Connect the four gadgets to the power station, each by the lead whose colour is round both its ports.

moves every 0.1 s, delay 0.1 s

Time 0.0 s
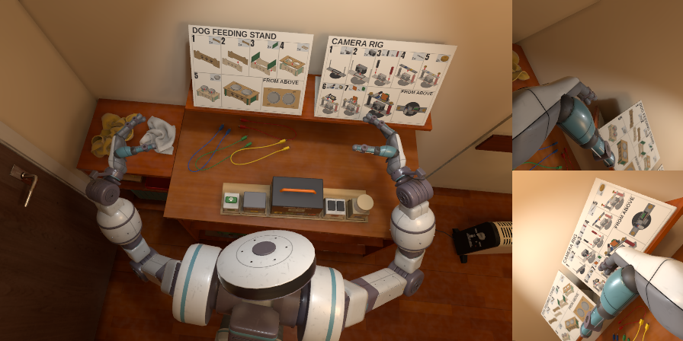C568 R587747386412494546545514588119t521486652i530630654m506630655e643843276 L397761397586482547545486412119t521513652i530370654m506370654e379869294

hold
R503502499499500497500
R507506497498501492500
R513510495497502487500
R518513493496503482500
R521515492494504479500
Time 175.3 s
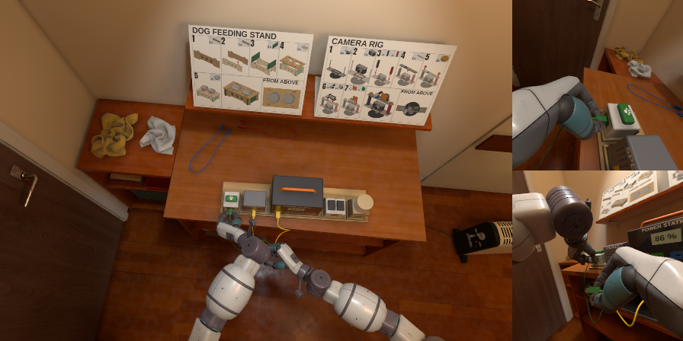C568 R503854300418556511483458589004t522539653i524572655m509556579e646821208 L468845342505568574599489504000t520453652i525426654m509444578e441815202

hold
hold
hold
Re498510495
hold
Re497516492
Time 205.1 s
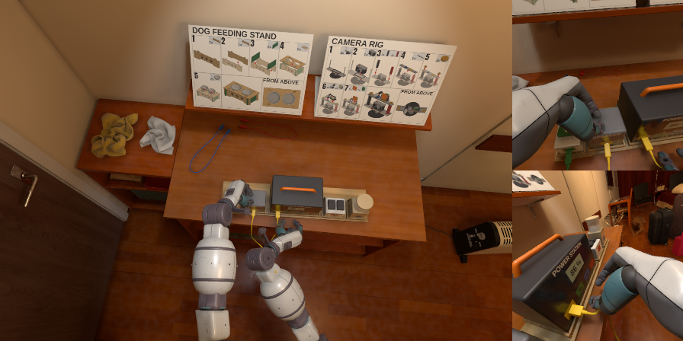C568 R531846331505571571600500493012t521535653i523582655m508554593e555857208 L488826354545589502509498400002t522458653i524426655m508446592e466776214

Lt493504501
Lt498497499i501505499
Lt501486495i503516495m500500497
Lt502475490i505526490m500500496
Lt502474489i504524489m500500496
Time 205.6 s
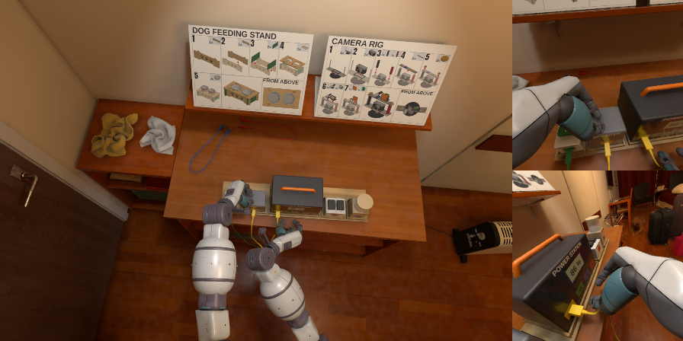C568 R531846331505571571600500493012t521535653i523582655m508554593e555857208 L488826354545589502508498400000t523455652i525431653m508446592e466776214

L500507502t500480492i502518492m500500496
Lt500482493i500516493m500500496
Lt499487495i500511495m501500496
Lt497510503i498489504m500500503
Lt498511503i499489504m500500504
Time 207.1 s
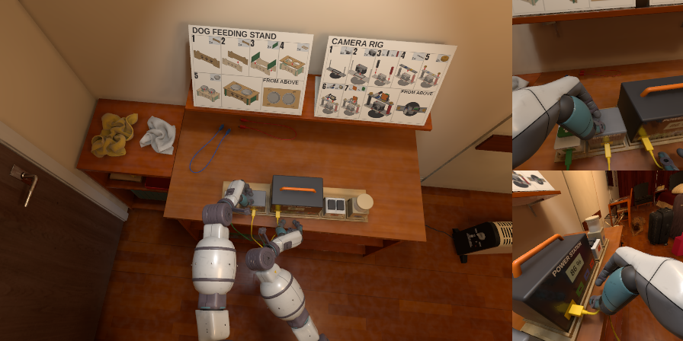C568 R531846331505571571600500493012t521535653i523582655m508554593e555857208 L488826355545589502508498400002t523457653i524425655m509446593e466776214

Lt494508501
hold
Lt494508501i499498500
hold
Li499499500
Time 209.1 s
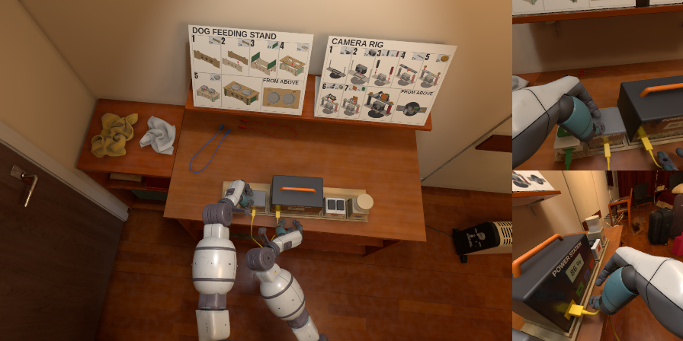C568 R531846331505571571600500493012t521535653i523582655m508554593e555857208 L488826354545589502508498400003t521458653i524425655m509446593e466776214

hold
hold
hold
hold
hold
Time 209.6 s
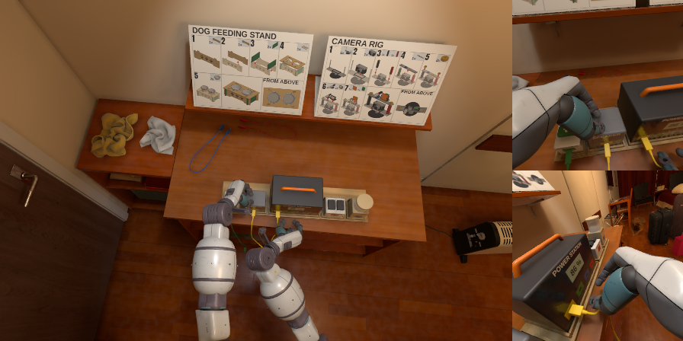C568 R531846331505571571600500493012t521535653i523582655m508554593e555857208 L488825354545589502508498400002t521458654i524425655m509446593e466776214

hold
hold
Lt492508500
hold
hold
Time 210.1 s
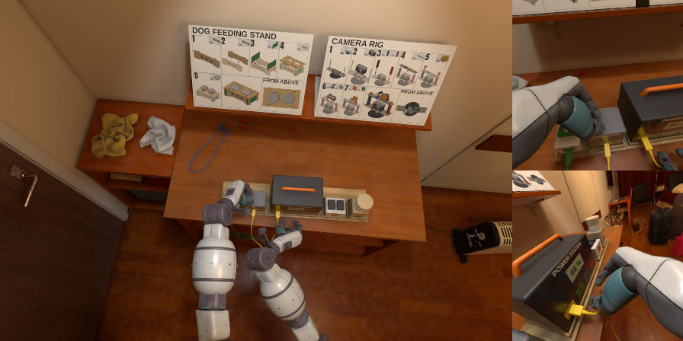C568 R531846331505571571600500493012t521535653i523582655m508554593e555857208 L488826354545589502508498400002t521458654i524425655m509446593e466776214

hold
hold
hold
hold
hold
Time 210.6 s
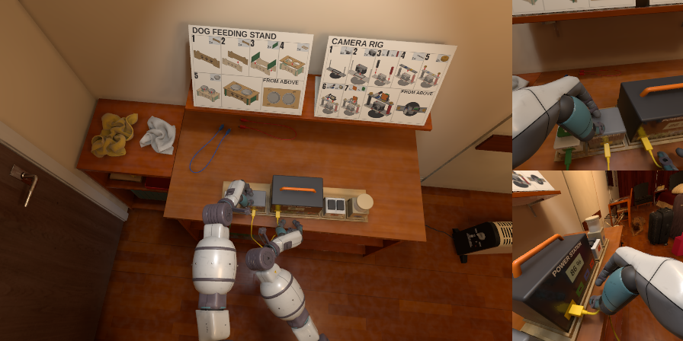C568 R531846331505571571600500493012t521535653i523582655m508554593e555857208 L489826354545589502508498400003t521458653i524425655m509446593e466776214

hold
hold
hold
hold
hold
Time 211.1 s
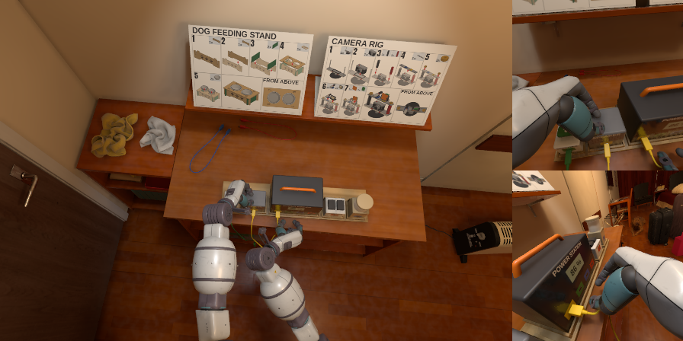C568 R531846331505571571600500493012t521535653i523582655m508554593e555857208 L489826354545589502508498400003t521458653i524425655m509446593e466776214

hold
Lt493507501
hold
hold
hold
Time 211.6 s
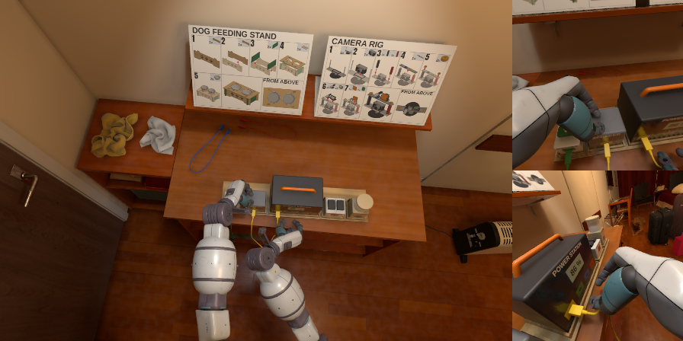C568 R531846331505571571600500493012t521535653i523582655m508554593e555857208 L488826354545589502508498400003t521458653i524425655m509446593e466776214

Lt493507502
hold
hold
Lt493508501
hold
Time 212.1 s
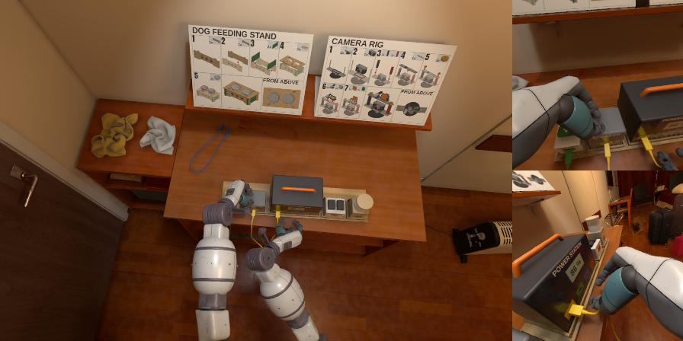C568 R531846331505571571600500493012t521535653i523582655m508554593e555857208 L488825354545589502508498400002t521458654i524425655m509446593e466776214

hold
hold
hold
Lt493508500
hold
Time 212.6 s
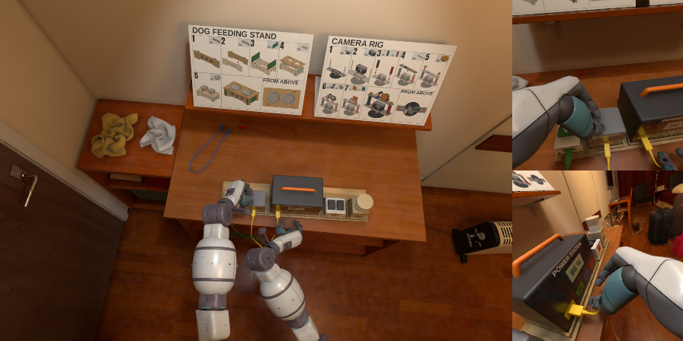C568 R531846331505571571600500493012t521535653i523582655m508554593e555857208 L488825354545589502508498400002t521458654i524425655m509446593e466776214

hold
Lt493508501
hold
hold
hold
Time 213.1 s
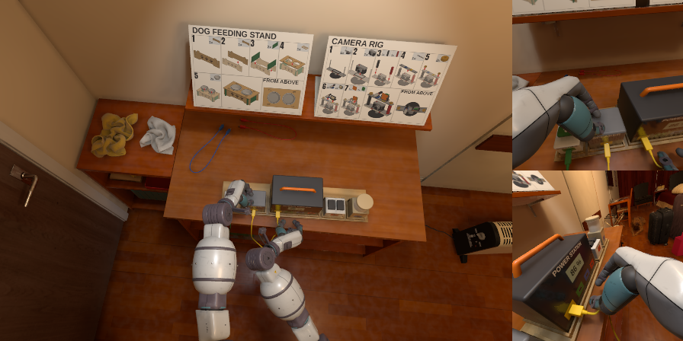C568 R531846331505571571600500493012t521535653i523582655m508554593e555857208 L488826354545589502508498400003t521458653i524425655m509446593e466776214

hold
hold
hold
hold
hold
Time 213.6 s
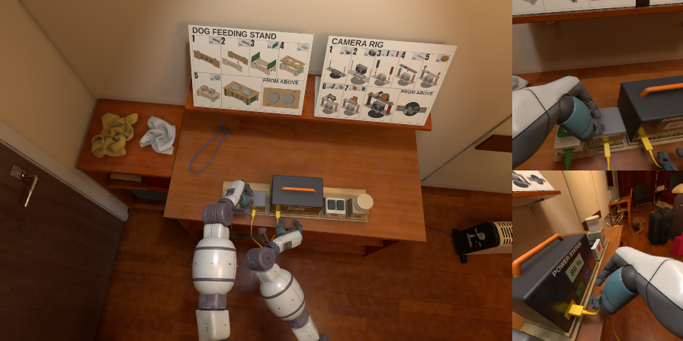C568 R531846331505571571600500493012t521535653i523582655m508554593e555857208 L488826354545589502508498400003t521458653i524425655m509446593e466776214

hold
hold
hold
hold
hold
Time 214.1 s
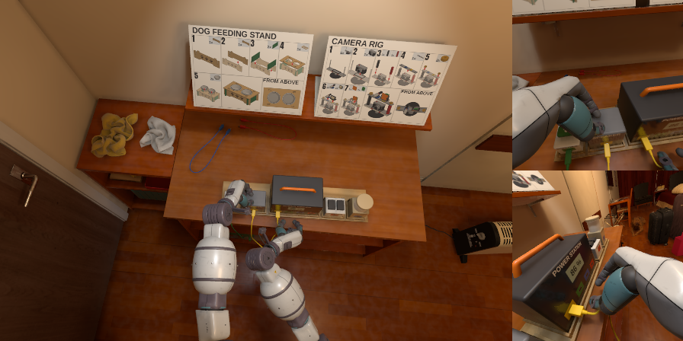C568 R531846331505571571600500493012t521535653i523582655m508554593e555857208 L488826354545589502508498400003t521458653i524425655m509446593e466776214

hold
Lt493507501
hold
hold
hold
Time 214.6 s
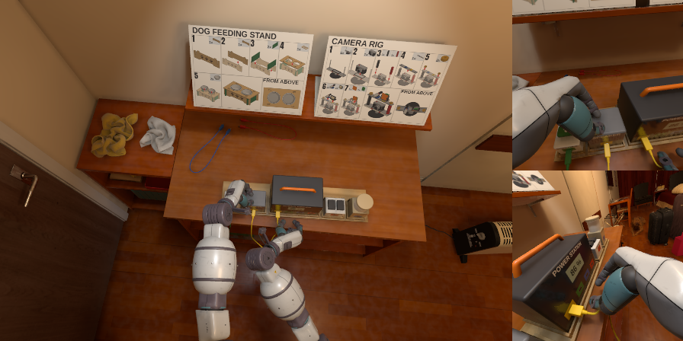C568 R531846331505571571600500493012t521535653i523582655m508554593e555857208 L488826354545589502508498400003t521458653i524425655m509446593e466776214

hold
hold
hold
Lt493506501
hold
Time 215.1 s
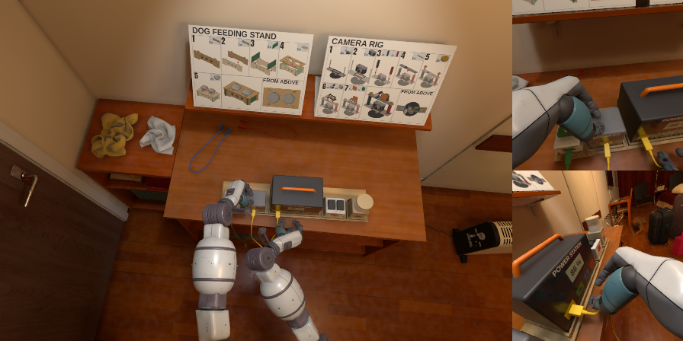C568 R531846331505571571600500493012t521535653i523582655m508554593e555857208 L488826354545589502508498400003t521458653i524425655m509446593e466776214

hold
hold
hold
hold
hold
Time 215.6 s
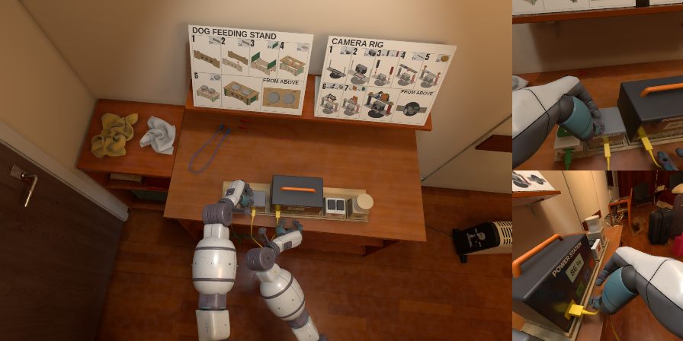C568 R531846331505571571600500493012t521535653i523582655m508554593e555857208 L488826354545589502508498400003t521458653i524425655m509446593e466776214

hold
hold
hold
Lt493506501
hold
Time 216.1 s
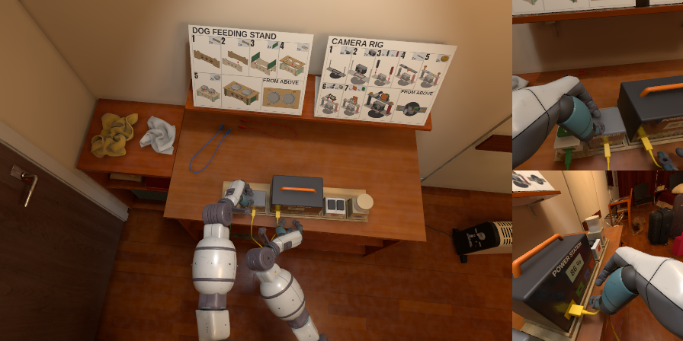C568 R531846331505571571600500493012t521535653i523582655m508554593e555857208 L488826354545589502508498400003t521458653i524425655m509446593e466776214

hold
Lt493505501
hold
hold
hold
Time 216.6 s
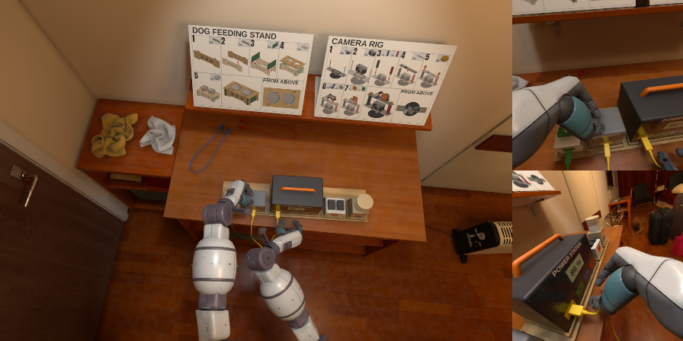C568 R531846331505571571600500493012t521535653i523582655m508554593e555857208 L488826354545589502508498400002t521458653i524425655m509446593e466776214

hold
Lt493506501
hold
hold
hold
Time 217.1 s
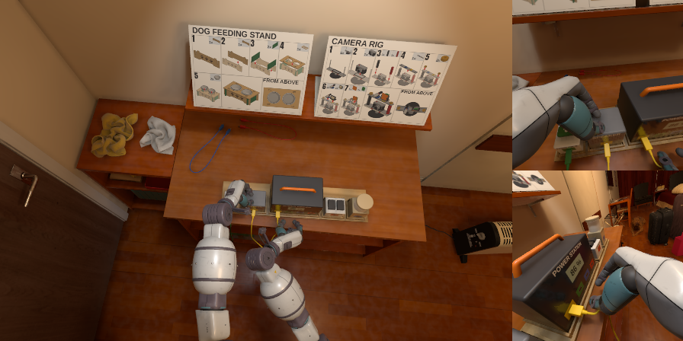C568 R531846331505571571600500493012t521535653i523582655m508554593e555857208 L488826354545589502508498400002t521458653i524425655m509446593e466776214

hold
hold
hold
hold
hold
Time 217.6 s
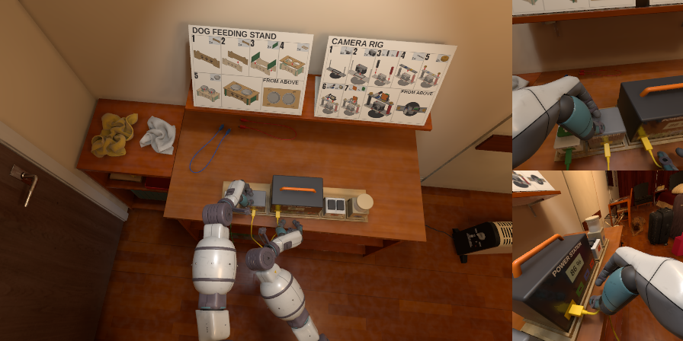C568 R531846331505571571600500493012t521535653i523582655m508554593e555857208 L488826354545589502508498400002t521458653i524425655m509446593e466776214

hold
hold
Lt493507500
hold
hold
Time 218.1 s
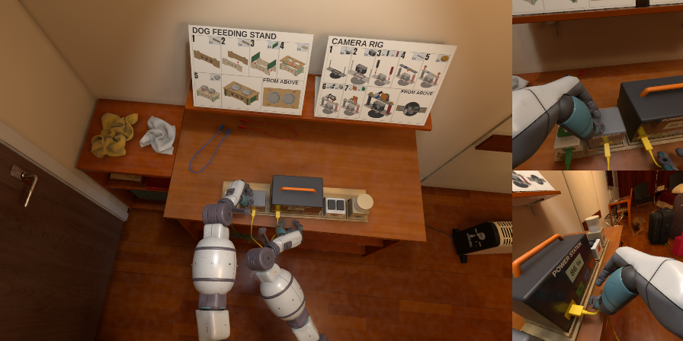C568 R531846331505571571600500493012t521535653i523582655m508554593e555857208 L488826354545589502508498400002t521458653i524425655m509446593e466776214

hold
hold
hold
hold
Lt493506501
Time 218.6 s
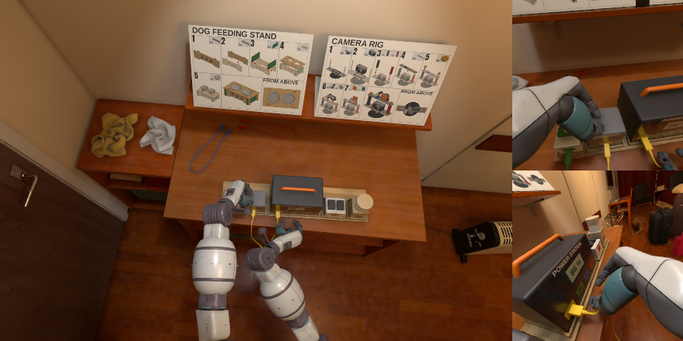C568 R531846331505571571600500493012t521535653i523582655m508554593e555857208 L489826354545589502508498400003t521458653i524425655m509446593e466776214

hold
hold
Lt493505501
hold
hold
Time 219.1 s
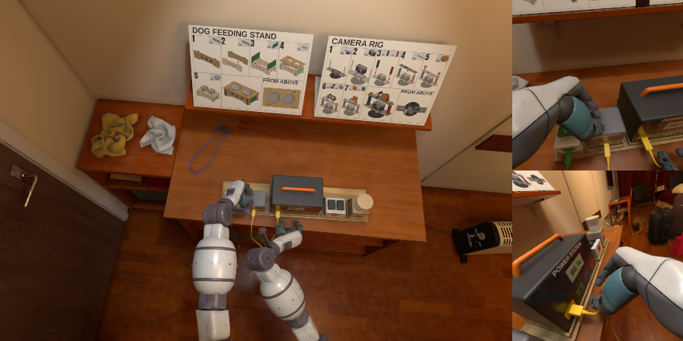C568 R531846331505571571600500493012t521535653i523582655m508554593e555857208 L489826354545589502508498400003t521458653i524425655m509446593e466776214

hold
hold
hold
hold
Lt494505501
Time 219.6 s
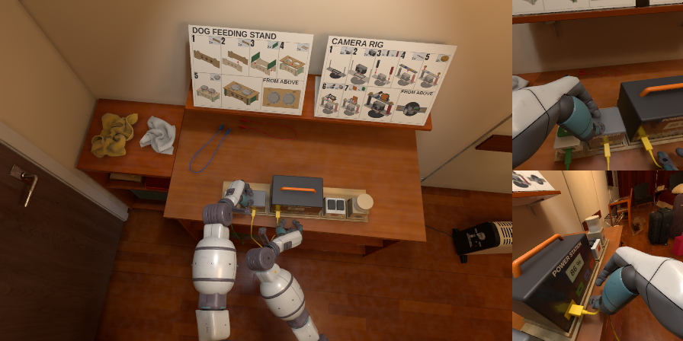C568 R531846331505571571600500493012t521535653i523582655m508554593e555857208 L488826354545589502508498400002t521458653i524425655m509446593e466776214

hold
hold
hold
hold
hold
